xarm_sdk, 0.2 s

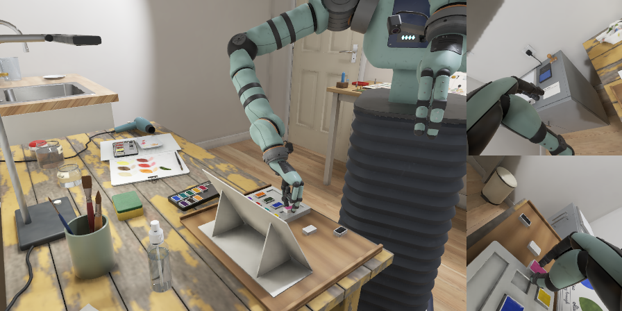R 404 -236 799, 15 4 -99, 54 84 12, 5, tips 13 27 105, 13 54 106, 6 37 55. L 566 -3 1090, 0 0 -100, -100 0 0, 81, tips 13 10 103, 18 -89 104, 3 -89 105. Base. Camera 1067 -35 1209, -81 -44 -37, -48 88 -1
right.set_servo_cartesian([404.1, -235.9, 798.8, 173.3, 6.2, 146.7])
right.set_gripper_position(57)
right.move_thumb(12.7, 27.2, 104.9)
right.move_index(12.6, 53.5, 105.6)
right.move_middle(5.6, 36.8, 54.5)
left.set_servo_cartesian([565.7, -3.5, 1089.7, 179.9, 0.2, -90.0])
left.set_gripper_position(850)
left.move_thumb(12.7, 10.3, 103.3)
left.move_index(17.8, -89.0, 104.3)
left.move_middle(3.4, -89.5, 105.3)
base.move(0.0, 0.0, 0.0)

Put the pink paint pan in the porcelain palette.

right.set_servo_cartesian([394.8, -245.4, 795.6, 172.7, 6.9, 152.6])
right.set_gripper_position(0)
right.move_thumb(13.5, 35.4, 102.8)
right.move_index(13.6, 45.6, 103.6)
right.move_middle(5.5, 36.8, 54.4)
left.set_servo_cartesian([565.9, -3.1, 1089.6, 179.8, 0.1, -90.0])
base.move(0.1, 0.0, 0.0)
